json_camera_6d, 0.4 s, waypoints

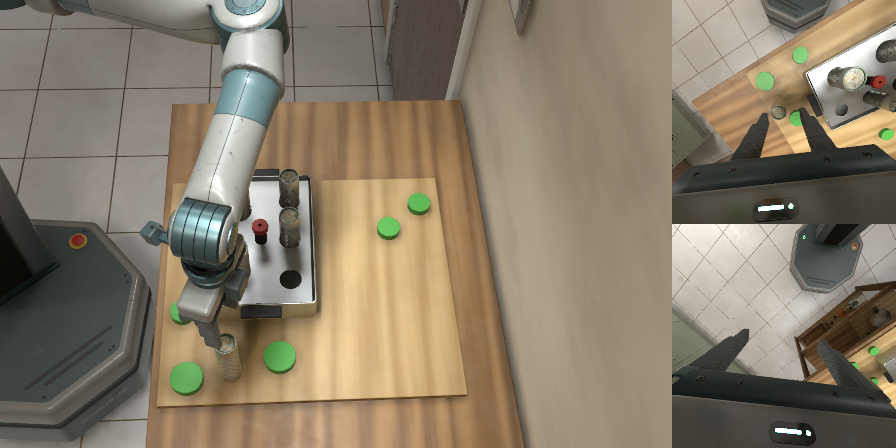R -656 181 956, -4 53 85, 73 -56 39, 128. L -172 146 1158, -4 53 85, 29 -81 51, 58. Base. Camera 1252, 4 -53 -85
{"right": {"position": [-0.656, 0.181, 0.956], "rotation": [-0.683, -0.633, 0.363, 0.729, -0.563, 0.389], "gripper": 0.128}, "left": {"position": [-0.172, 0.146, 1.158], "rotation": [-0.956, -0.268, 0.124, 0.292, -0.807, 0.513], "gripper": 0.058}, "base": [0.000, 0.000, 0.000]}

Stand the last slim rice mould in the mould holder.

{"right": {"position": [-0.656, 0.181, 0.956], "rotation": [-0.683, -0.634, 0.362, 0.729, -0.563, 0.390], "gripper": 0.128}, "left": {"position": [-0.173, 0.168, 1.164], "rotation": [-0.956, -0.264, 0.129, 0.292, -0.803, 0.519], "gripper": 0.058}, "base": [0.000, 0.000, 0.000]}
